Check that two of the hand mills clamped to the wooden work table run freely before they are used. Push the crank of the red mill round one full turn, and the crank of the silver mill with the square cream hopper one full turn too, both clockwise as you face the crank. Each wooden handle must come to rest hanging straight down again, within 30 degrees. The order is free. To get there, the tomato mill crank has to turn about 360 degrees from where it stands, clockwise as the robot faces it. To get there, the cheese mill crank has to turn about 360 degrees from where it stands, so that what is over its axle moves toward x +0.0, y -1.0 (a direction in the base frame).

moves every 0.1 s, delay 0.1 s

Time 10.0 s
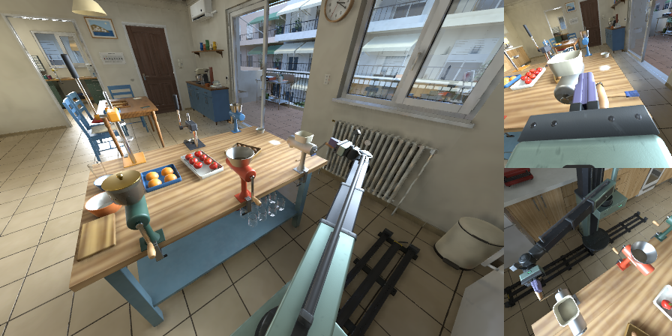C533 R614605478442490581581500558000e628610419

R502548505477501484500
R497548499477500483500
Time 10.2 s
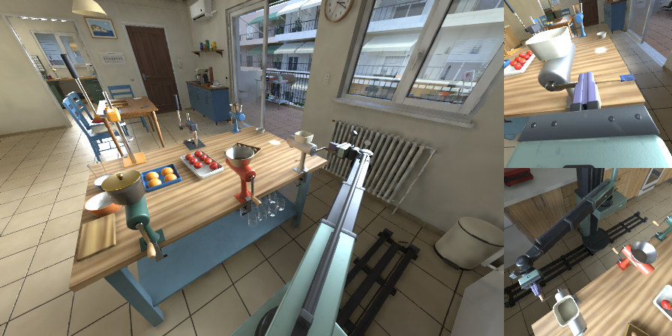C533 R616617481443515581582500558000e629610422

R491546493477500484500
R485543488478500485500
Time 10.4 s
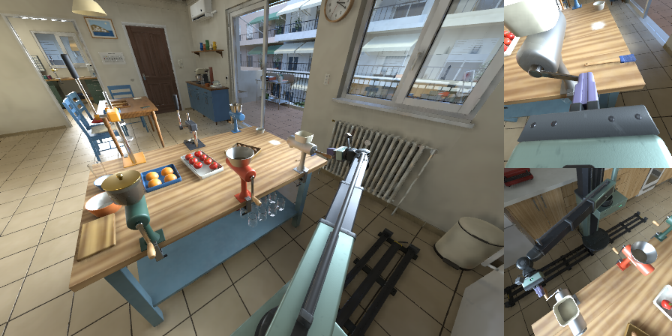C533 R616624481445530578581500558000e628610423

R482535485481500487500
R481526485485500489500
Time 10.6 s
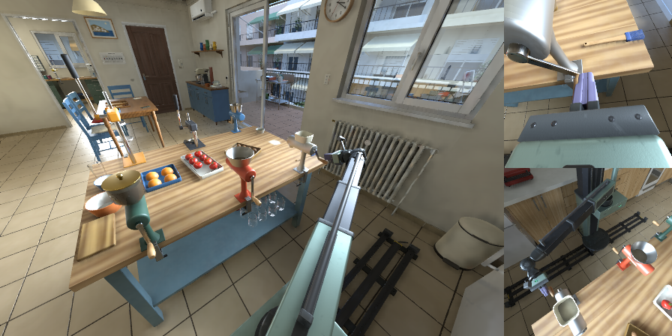C533 R611635478450552570581500558000e620610423

R483517486489500492500
R485510489493500495500
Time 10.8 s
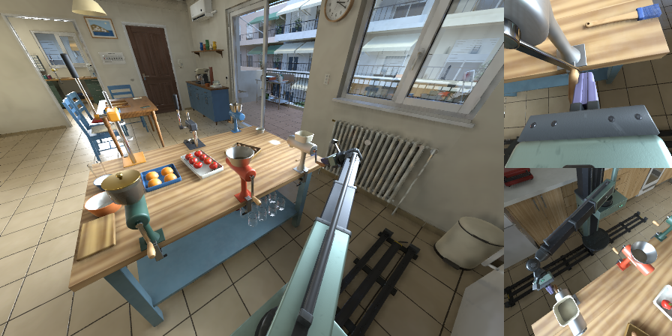C533 R608640474455562564582500558000e615609422

R489506492496500497500
R494504495
